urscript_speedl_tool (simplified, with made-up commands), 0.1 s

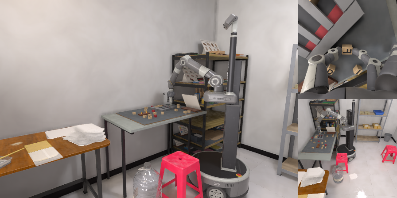R 279 450 2240, 0 100 6, 5 -6 100, 29, tips 0 -28 176, 30 124 157, 0 25 178, -30 123 158. Base. Camera 491, 0 17 99, 100 1 0

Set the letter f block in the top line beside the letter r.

speedl(in_tool([0.000, 0.003, -0.040, 0.00, 0.00, 0.00]), a=5)
rq_move(232)
set_thumb([0.000, 0.012, 0.001])
set_index([0.000, -0.024, 0.014])
set_middle([0.000, 0.000, 0.000])
set_ring([0.000, -0.030, 0.018])
set_base([0.000, 0.000, 0.00])
